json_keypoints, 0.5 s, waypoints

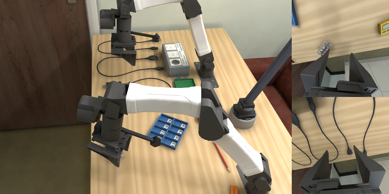R 399 -295 122, 7 2 -100, 4 100 2, 75. L 481 192 102, 13 -8 -99, 48 88 -1, 62. Camera 484 747 869, -10 -73 -68, -99 12 1
{"right": {"points": [391.3, -296.8, 242.0, 397.6, -342.4, 121.4, 401.0, -247.4, 123.2]}, "left": {"points": [465.4, 201.9, 220.6, 500.4, 228.3, 101.6, 461.4, 156.1, 102.4]}}

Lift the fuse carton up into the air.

{"left": {"points": [490.5, 106.7, 186.6, 545.5, 109.5, 72.3, 480.0, 60.3, 69.0]}}
